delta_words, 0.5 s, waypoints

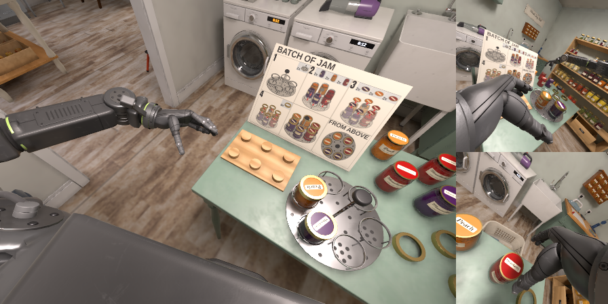R 674 422 308, 0 100 0, 61 0 79, 81, tips 12 -9 104, 20 88 105, 5 88 105, -8 34 55, -18 33 50. L -71 369 292, 62 34 -71, -76 1 -65, 81, tips 13 11 103, 18 -85 105, 3 -89 106, -11 -90 103, -23 -85 87. Base. Camera 600, 0 82 57, 100 0 0

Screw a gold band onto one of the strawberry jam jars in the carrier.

R left 1 tipaway 0 close 1t500500501i500500500m500500500l500500499 L left 2 tipaway 0t500500500i500496499m500500500r500500500l499497498 B514449501
